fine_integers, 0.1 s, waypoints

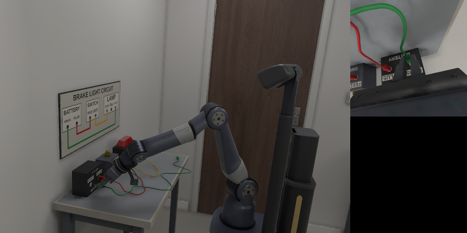R 620 242 905, 67 -1 -74, 0 100 -1, 12. Base. Camera 100 1249 1461, 22 -95 -22, -97 -24 7
62024,24187,90465,-25,24047,-153,1170,0,0,0

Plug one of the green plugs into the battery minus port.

63291,24302,90411,-38,24052,-122,0,32,-58,5
